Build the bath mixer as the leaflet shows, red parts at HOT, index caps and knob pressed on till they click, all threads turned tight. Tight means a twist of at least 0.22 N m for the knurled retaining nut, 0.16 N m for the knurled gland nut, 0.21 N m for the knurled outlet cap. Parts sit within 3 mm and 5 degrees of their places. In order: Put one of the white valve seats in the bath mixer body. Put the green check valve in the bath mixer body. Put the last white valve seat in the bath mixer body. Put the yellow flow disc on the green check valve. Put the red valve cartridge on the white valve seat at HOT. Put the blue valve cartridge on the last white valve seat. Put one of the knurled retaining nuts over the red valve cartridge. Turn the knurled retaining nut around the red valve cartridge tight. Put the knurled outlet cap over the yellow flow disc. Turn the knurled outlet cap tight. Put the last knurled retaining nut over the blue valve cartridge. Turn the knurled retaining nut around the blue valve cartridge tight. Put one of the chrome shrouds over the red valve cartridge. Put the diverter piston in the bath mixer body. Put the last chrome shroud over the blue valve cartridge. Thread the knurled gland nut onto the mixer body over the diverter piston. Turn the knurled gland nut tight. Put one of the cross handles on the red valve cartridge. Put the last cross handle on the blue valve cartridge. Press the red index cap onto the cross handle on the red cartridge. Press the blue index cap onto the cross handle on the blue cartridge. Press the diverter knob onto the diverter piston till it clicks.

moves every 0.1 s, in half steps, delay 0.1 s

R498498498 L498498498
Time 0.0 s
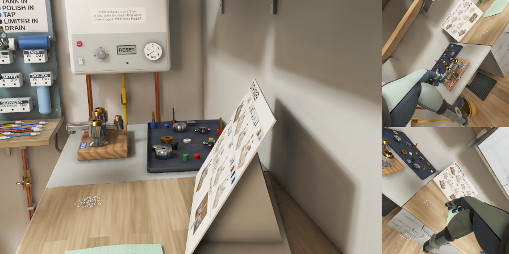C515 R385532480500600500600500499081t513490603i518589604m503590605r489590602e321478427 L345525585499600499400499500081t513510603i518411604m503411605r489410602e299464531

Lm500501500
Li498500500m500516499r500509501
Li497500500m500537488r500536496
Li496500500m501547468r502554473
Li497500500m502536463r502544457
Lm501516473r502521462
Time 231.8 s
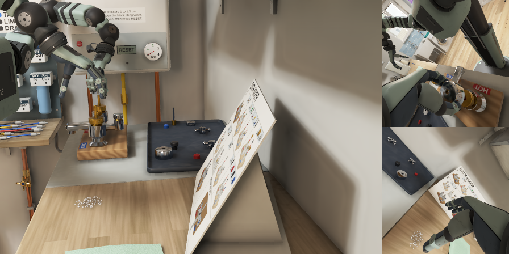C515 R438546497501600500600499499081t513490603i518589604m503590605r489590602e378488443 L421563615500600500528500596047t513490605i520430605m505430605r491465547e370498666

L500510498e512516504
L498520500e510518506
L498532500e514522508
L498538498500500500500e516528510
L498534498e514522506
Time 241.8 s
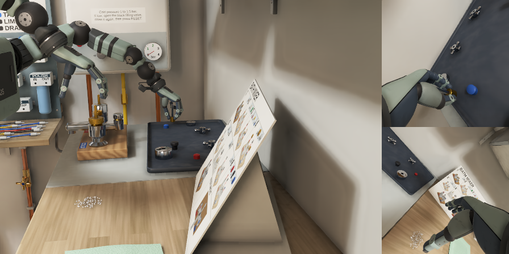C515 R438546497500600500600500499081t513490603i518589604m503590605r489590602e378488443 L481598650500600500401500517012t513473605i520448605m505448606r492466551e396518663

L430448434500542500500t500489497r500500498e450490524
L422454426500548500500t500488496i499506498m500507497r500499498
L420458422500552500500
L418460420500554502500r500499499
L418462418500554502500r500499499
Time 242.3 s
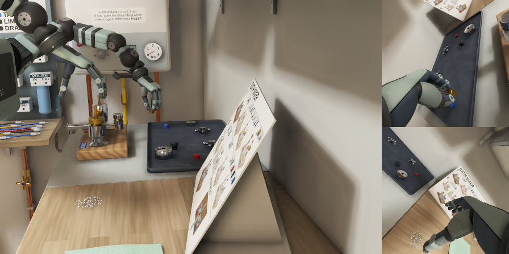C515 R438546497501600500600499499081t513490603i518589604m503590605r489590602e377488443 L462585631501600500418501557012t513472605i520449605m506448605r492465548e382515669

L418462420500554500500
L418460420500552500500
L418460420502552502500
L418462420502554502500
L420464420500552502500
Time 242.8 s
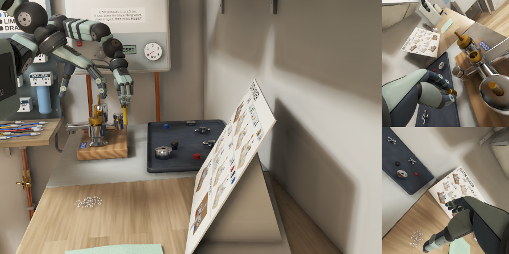C515 R438546497501600500600499499081t513490603i518589604m503590605r489590602e377488443 L440574609501600501455500589012t513472605i520449605m506448605r492464547e376512670

L426470428500548502500
L436480438500542502500e516480488
L454500456498530502500
L472514474498518502500
L488512488
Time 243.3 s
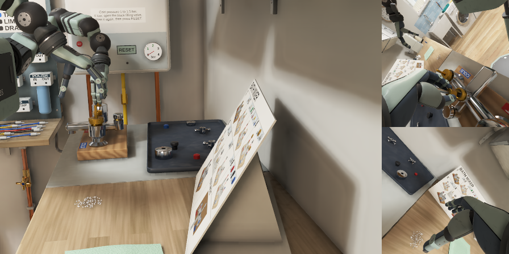C515 R438546496501600500600499499081t513490603i518589604m503590605r489590602e378488443 L424570593500600500491500600012t513472605i520449605m506448605r492464547e379507667

L496504496
hold
hold
hold
hold
hold
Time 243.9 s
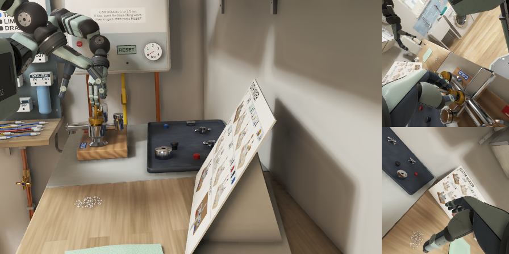C515 R438546497501600500600499499081t513490603i518589604m503590605r489590602e377488443 L424572592500600500493500600012t513472605i520449605m506448605r492464547e380507667

hold
hold
L498500500
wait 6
L498500502498500496500
L498500504496500494500
L498502504496500494500
L498506502
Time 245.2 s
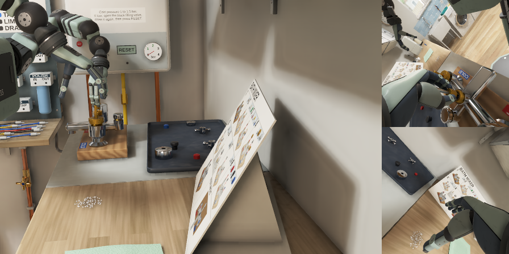C515 R438546497500600500600500499081t513490603i518589604m503590605r489590602e377488443 L424572593502600498492502600012t513472605i520449605m506448605r492464547e379508668

L498510500
L498510498
L498510498
L498510500t499488497i500505499r500499499
L498506500
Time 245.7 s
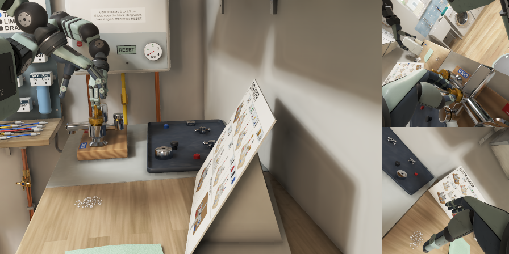C515 R438546497501600500600500499081t513490603i518589604m503590605r489590602e377488443 L424575593503600497492503600012t513472605i520449605m506448605r492464547e379510669

L498502500
hold
hold
Lt500491497i499503499m499506498
Lt500497499i500501499m500502499
Lt500501500i500499500m500499500
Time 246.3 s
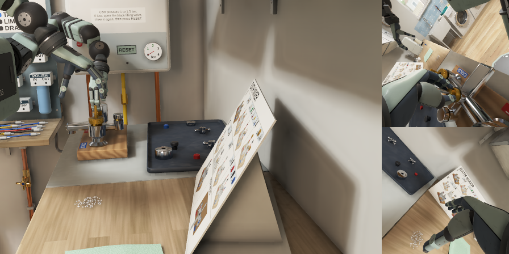C515 R438546497501600500600499499081t513490603i518589604m503590605r489590602e377488443 L424576593503600497493503600012t512473605i520449605m506448606r492463546e379510669

hold
Lt500501500i500499500m500499500
Li500499500m500499500
Lt500503500i500497500m500497500
Lt500504500i500496500m500496500r500501501
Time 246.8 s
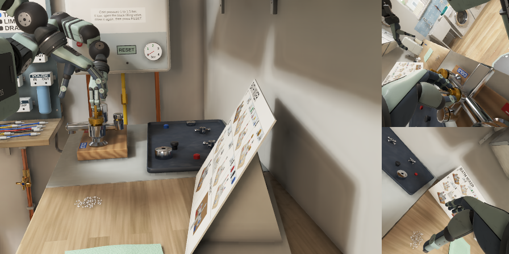C515 R438546497501600500600499499081t513490603i518589604m503590605r489590602e377488443 L424576593503600497492503600015t513475605i521448605m506446606r492463546e379510669

Li500497500m500498500r500502505
Lt500501499m500500499r500503505
Li499500500r500502506
Lm500501500r500500505
L498498500t500499500
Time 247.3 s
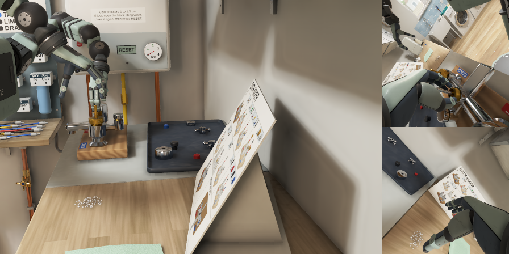C515 R438546497501600500600499499081t513490603i518589604m503590605r489590602e377488443 L424576593503600497492503600021t512478605i520444605m506444605r492466552e379510669

Lr500500502
hold
hold
L502480496
L510464490500502500500t500502500i500499500m500499500
L538472476502508500500t500505500i500495500m500495500
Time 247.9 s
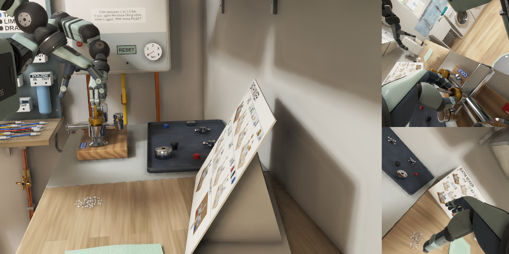C515 R438546497500600500600500499081t513490603i518589604m503590605r489590602e377488443 L424574593503600497492503600020t513477605i520444605m506444606r492466555e379509668

L566488460502512500500t500509500i500492500m500492500
L584510448502512502500t500511500i500489500m500490500
L590528444500514502500t500511500i500489500m500489500
L590536444500516500500t500512500i500489500m500489500
L588538446500514500500t500510500i500491500m500491500
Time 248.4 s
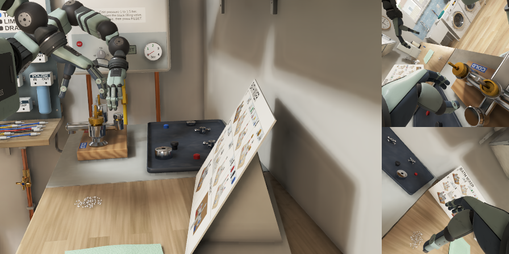C515 R438546496500600500600500499081t513490603i518589604m503590605r489590602e378488443 L443573582502600498503502600042t512488605i520433605m506433606r492466555e398500653

L586538446500514500500t500506500
L586538446500514498500
L588538446502514498500
L588538448502514500500
L576536454500512500500
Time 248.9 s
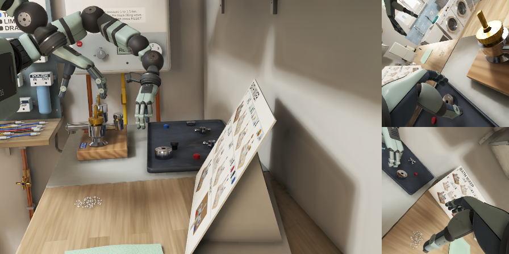C515 R438546497501600500600499499081t513490603i518589604m503590605r489590602e377488443 L467584567500600499517501599060t512497605i520424605m506424606r492466555e420507627

L562534464500508498500
L540530478500506498500
L522526488
L508514496
hold
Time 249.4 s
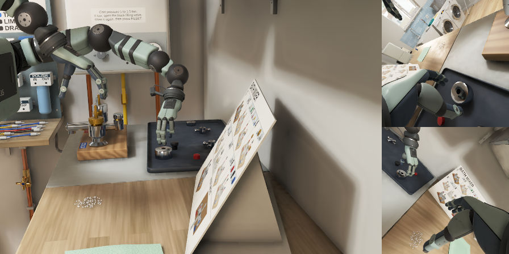C515 R438546496501600500600499499081t513490603i518589604m503590605r489590602e377488443 L482594558500600500525500597061t512497605i520424605m506424606r492466555e428521607

L498498502
hold
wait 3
L496498504
hold
L498498504
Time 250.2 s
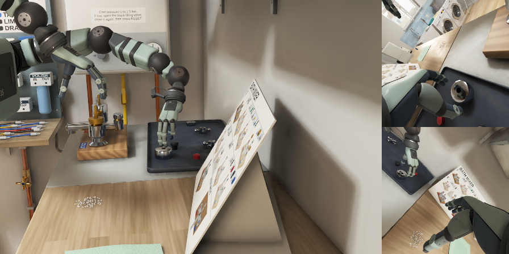C515 R438546496501600500600500499081t513490603i518589604m503590605r489590602e377488443 L483594558500600500524500597061t512497605i520424605m506424606r492466555e428522607

hold
hold
hold
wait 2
L486516500
L476532498
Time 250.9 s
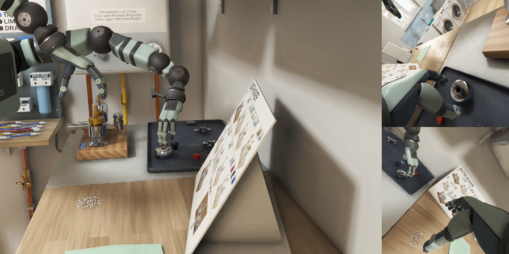C515 R438546496501600500600499499081t513490603i518589604m503590605r489590602e377488443 L483595558500600500524500597061t512497605i520424605m506424606r492466555e428522607

L480538498
L488534500500500500500t500499500i500501500m500501500
L492522500t500496500i500504500m500505500
L496508500
Lt500496500i500505500m500505500
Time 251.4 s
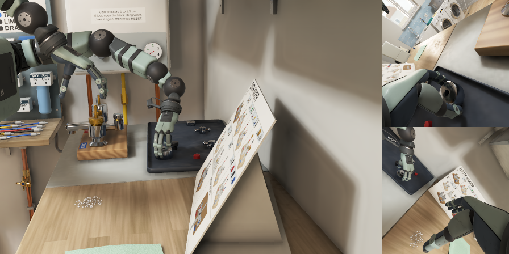C515 R438546496501600500600499499081t513490603i518589604m503590605r489590602e377488443 L479603558500600500524500597056t512495605i520426605m506427606r492466555e429525609

Lt500496500i500505500m500505500
Lt500496500i500505500m500505500
Lt500501500i500505500m500500499
Lt500498500i500501500m500502499
Lt501491500i500502500m499504499r500500499
Lt501484499i500505500m499507499r500500497
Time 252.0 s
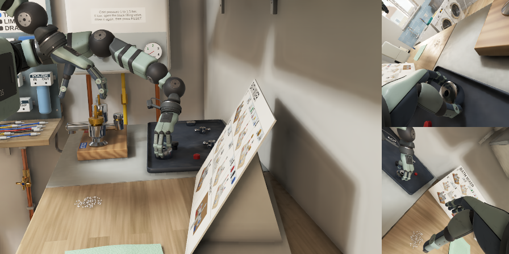C515 R438546496501600500600499499081t513490603i518589604m503590605r489590602e377488443 L479603558500600500524500597050t512494605i520432606m506431605r492466555e429525609

Lt501483498i499507499m500508498
Lt501484498i499508499m500509498
Lt500484498m500510498r500500498
L496494502r500500498
L492478504r500500498
L484456506500496500500
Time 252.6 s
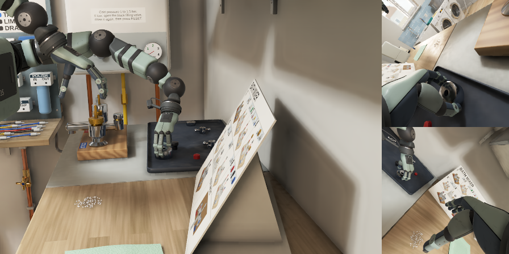C515 R438546496501600500600500499081t513490603i518589604m503590605r489590602e377488443 L479603558500600500524500597047t513492605i520432605m505432605r492466551e429525609

L462436510500488500500r500500498e482444550
L436424516500480500500e468432580
L416418522500474500500e454430592
L406418524500472500500r500499498e444438592
L402422524500472502500
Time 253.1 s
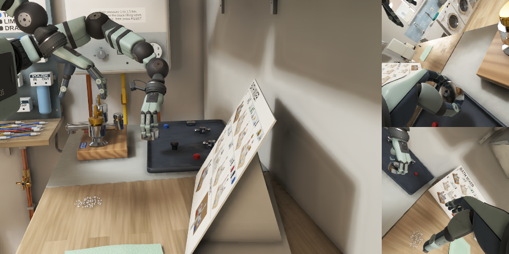C515 R438546496500600500600500499081t513490603i518589604m503590605r489590602e377488443 L467586561500600500510500599047t512492605i520432605m505432605r492466549e421509625

L402426524500470502500
L400426522500470502500
L400428522500472502500r500499500
L406438522500472500500
L416456520500476500500
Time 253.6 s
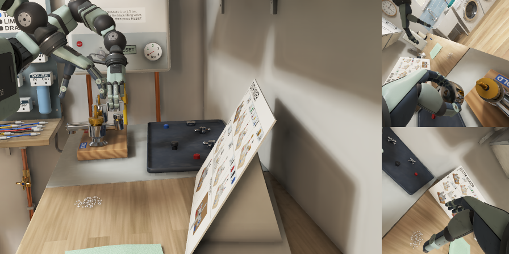C515 R438546496500600500600500499081t513490603i518589604m503590605r489590602e377488443 L441565567500600500482500598047t512492605i520432605m505432605r492465547e401496647

L442486514500484502500e466502528
L468514508500490502500
L488516502
hold
hold
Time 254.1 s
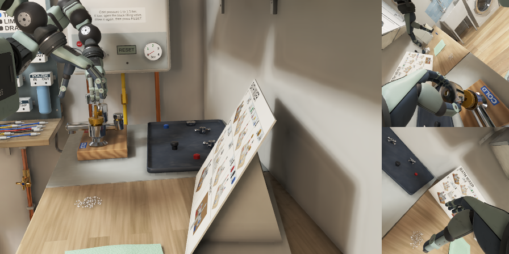C515 R438546497500600500600500499081t513490603i518589604m503590605r489590602e378488443 L428562570500600500468500595047t512492605i520432605m505432605r492464547e392496654

hold
hold
hold
hold
L500500498
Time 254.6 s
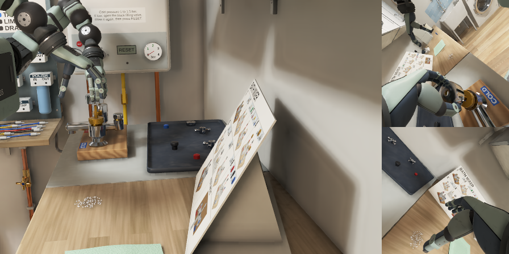C515 R438546497501600500600499499081t513490603i518589604m503590605r489590602e377488443 L427562570500600500469500595047t512492605i520432605m505432605r492464547e392496654

L498500498
hold
hold
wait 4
L498500500
L498502502
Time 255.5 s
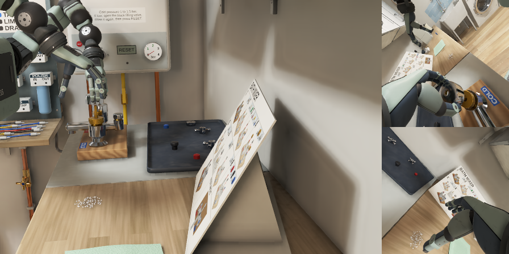C515 R438546497501600500600499499081t513490603i518589604m503590605r489590602e377488443 L428562570500600500469500595047t512492605i520432605m505432605r492464547e392496654

L498508502
L498514502
L498522500
L498530500
L498532500
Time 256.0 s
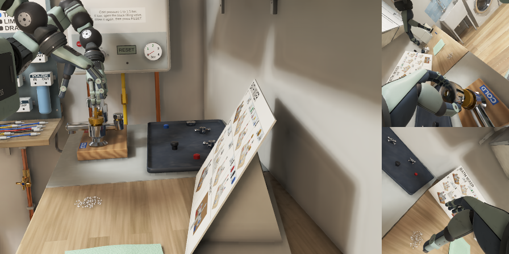C515 R438546497501600500600499499081t513490603i518589604m503590605r489590602e377488443 L428566570500600500469500595047t512492605i520432605m505432605r492464547e394497654

L498532500
L498526500
L498516500
L496506500
hold
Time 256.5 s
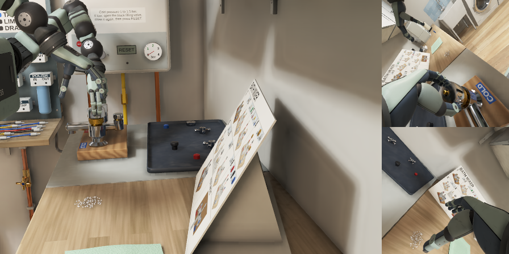C515 R438546497500600500600500499081t513490603i518589604m503590605r489590602e377488443 L428573570500600500469500595047t512492605i520432605m505432605r492464547e397500654

hold
hold
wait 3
L500500500t499484498i499508499m501509499r500499499
L500502500
L498504500
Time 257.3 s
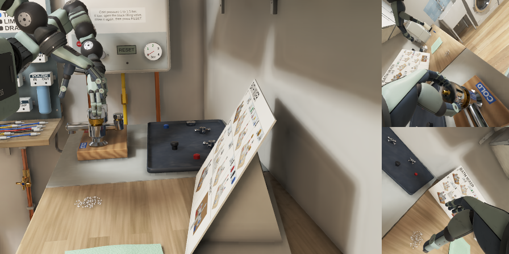C515 R438546497501600500600499499081t513490603i518589604m503590605r489590602e377488443 L428574570500600500469500595047t512492604i520433605m506432605r492464547e397500654

L498506500
L498510500
L498512500t502483498
L498510500
L498510500
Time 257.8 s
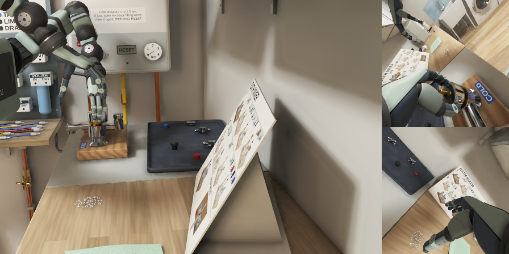C515 R438546497501600500600499499081t513490603i518589604m503590605r489590602e377488443 L428576570500600500469500595047t511492604i520433605m506432606r492464546e398501653

L498510500
L498510500
L498510500
L498498500
hold
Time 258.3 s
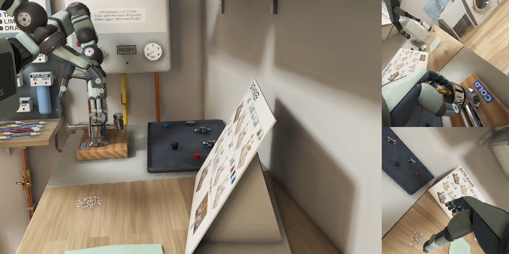C515 R438546497501600500600499499081t513490603i518589604m503590605r489590602e378488443 L428578570500600500469500595047t512492604i520433605m506432605r492464546e399502653

hold
hold
Lt502483498i499507499m499509498
hold
hold
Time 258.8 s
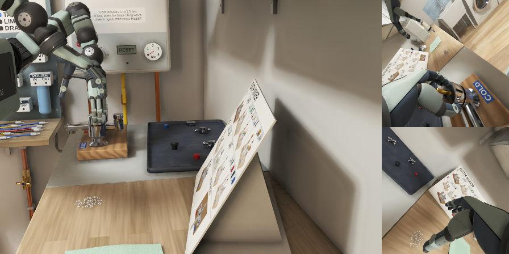C515 R438546497500600500600500499081t513490603i518589604m503590605r489590602e378488443 L428578570500600500469500595047t512492604i520433605m506432605r492464546e399502653

L500500500
hold
L500502500
L500502498
hold
L498500500
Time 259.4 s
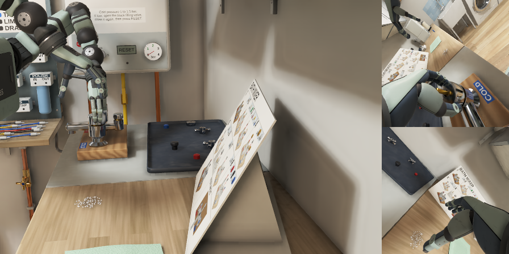C515 R438546497501600500600499499081t513490603i518589604m503590605r489590602e378488443 L428578570500600500469500595047t513493604i520433605m505433605r492464546e399502653

L498500502
L496500502
hold
L494502502
hold
L498500502
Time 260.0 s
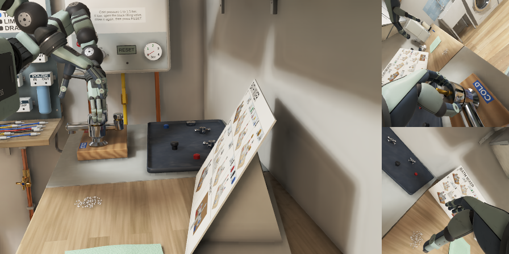C515 R438546496500600500600500499081t513490603i518589604m503590605r489590602e378488443 L428578570500600500469500595047t513493604i519433605m505433605r492464546e399502653

hold
L500500500
hold
hold
Lt499483498m500508498
L498504500
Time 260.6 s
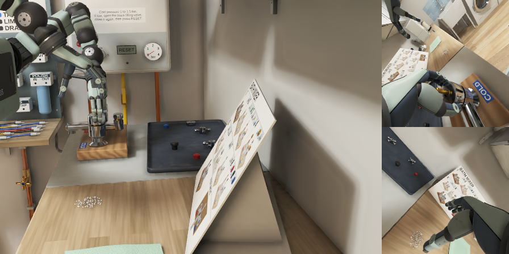C515 R438546497501600500600499499081t513490603i518589604m503590605r489590602e377488443 L428578570500600500469500595047t513493604i519433605m505433605r492464546e399502653

L498506500
L498506500
L500498500
hold
L498500500
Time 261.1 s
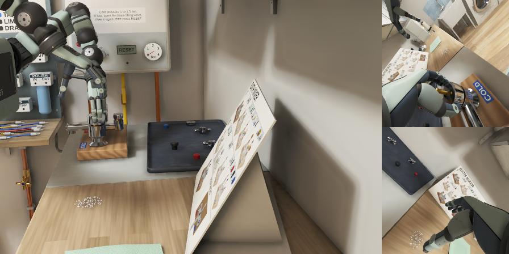C515 R438546497501600500600499499081t513490603i518589604m503590605r489590602e378488443 L428578570500600500469500595047t512493604i519433605m505433605r492464546e399502653

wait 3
L500500500
hold
L502500498
hold
hold
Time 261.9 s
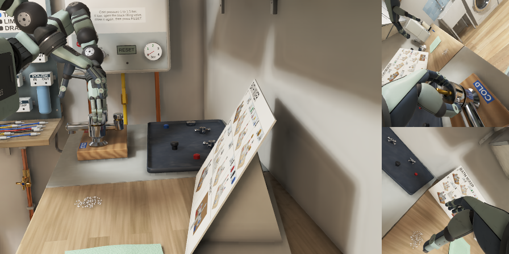C515 R438546497501600500600499499081t513490603i518589604m503590605r489590602e378488443 L428578570500600500469500595047t512493604i520433605m506433605r492464546e399502653

L500502500
L498500502
L496500502
L496502502t501482499i499506500
L494500504
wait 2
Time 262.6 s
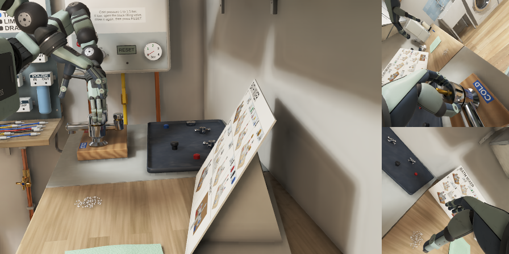C515 R438546496500600500600500499081t513490603i518589604m503590605r489590602e378488443 L428578570500600500469500595047t512492604i519432605m505432605r492464546e399502653

L500502500
L500502498
L500500498
hold
hold
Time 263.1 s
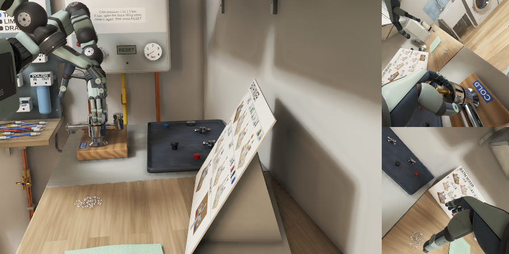C515 R438546497501600500600499499081t513490603i518589604m503590605r489590602e378488443 L428578570500600500469500595047t512492605i519432605m505432605r492464546e399502653

hold
L500504500
L500506500
L500506500
L500500500
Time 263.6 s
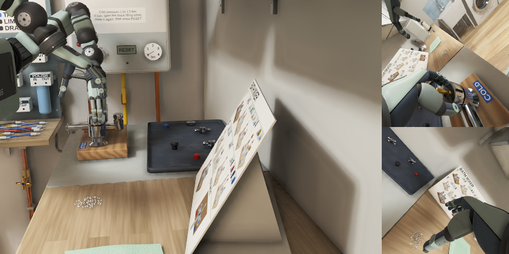C515 R438546497501600500600499499081t513490603i518589604m503590605r489590602e378488443 L428578570500600500469500595047t512492605i519433605m505432605r492464546e399502653

L500498500
hold
hold
hold
hold
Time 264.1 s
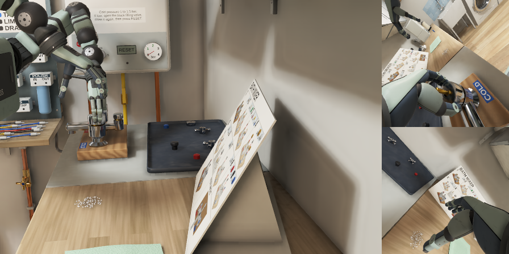C515 R438546497501600500600499499081t513490603i518589604m503590605r489590602e378488443 L428578570500600500469500595047t513492605i519432605m506432605r492464546e399502653

hold
L498498498504500496500
L498494496508500492500
L498498496
L498504498502500498500
L500510500
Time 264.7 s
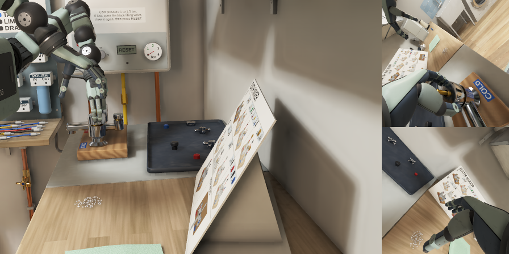C515 R438546497501600500600499499081t513490603i518589604m503590605r489590602e378488443 L428578570503600504469498595047t512492605i519433605m506432605r492464546e399500651

L498498500
hold
hold
L498500500
hold
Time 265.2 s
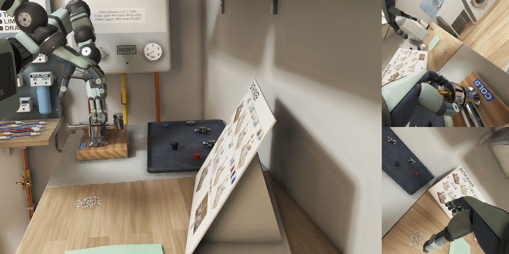C515 R438546497500600500600500499081t513490603i518589604m503590605r489590602e378488443 L428578570503600504469497595047t512493605i519433605m506432605r492464546e400499651

hold
hold
L498498500500500498500
L496494502502500494500
L496496502502500494500
